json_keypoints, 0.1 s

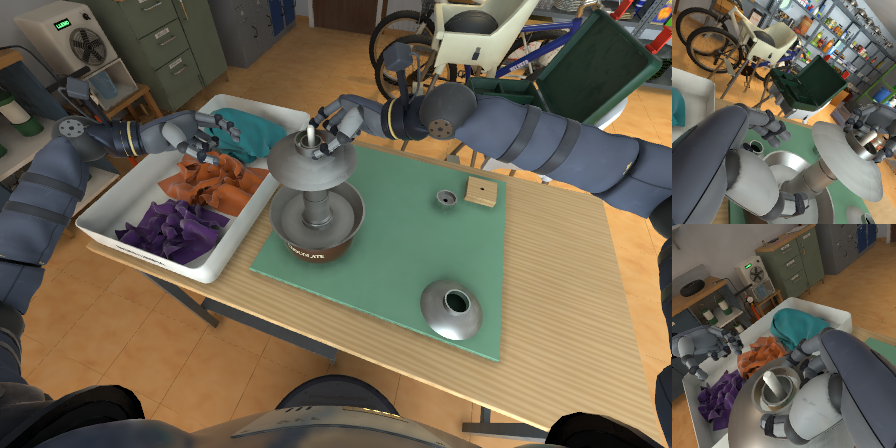R 528 62 311, -22 80 -55, 96 26 0, 35, tips 15 12 124, 15 79 125, 6 45 63, -10 43 56, -22 42 51. L 539 239 281, -24 -92 -32, -97 26 0, 60, tips 15 -9 124, 24 -84 126, 6 -84 125, -10 -40 66, -22 -39 59. Base. Camera 123 4 627, 58 3 -82, 5 -100 0
{"right": {"points": [555.1, -35.0, 377.2, 501.9, 54.4, 311.3, 554.9, 68.9, 311.1], "thumb": [14.7, 11.7, 124.2], "index": [15.4, 78.7, 125.2], "middle": [6.3, 44.6, 62.8], "ring": [-10.1, 43.1, 55.9], "little": [-21.9, 41.6, 51.3]}, "left": {"points": [568.6, 349.1, 319.5, 500.4, 249.7, 281.0, 578.0, 228.8, 281.3], "thumb": [15.0, -8.7, 124.5], "index": [23.9, -84.1, 125.6], "middle": [6.4, -84.0, 125.5], "ring": [-9.8, -40.3, 65.7], "little": [-21.7, -38.7, 59.3]}, "base": [0.0, 0.0, 0.000]}

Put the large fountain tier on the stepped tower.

{"right": {"points": [555.4, -35.0, 333.7, 509.5, 56.3, 267.7, 548.2, 66.8, 267.6], "thumb": [17.0, 34.2, 120.5], "index": [17.0, 56.7, 121.1], "middle": [6.3, 44.6, 62.7], "ring": [-10.4, 42.5, 56.0], "little": [-21.4, 41.1, 51.7]}, "left": {"points": [568.2, 349.2, 319.7, 500.0, 249.8, 281.2, 577.7, 228.9, 281.6], "thumb": [14.9, -8.8, 124.5], "index": [23.9, -83.8, 125.6], "middle": [6.4, -83.6, 125.5], "ring": [-9.8, -40.4, 65.5], "little": [-21.5, -38.7, 59.3]}}
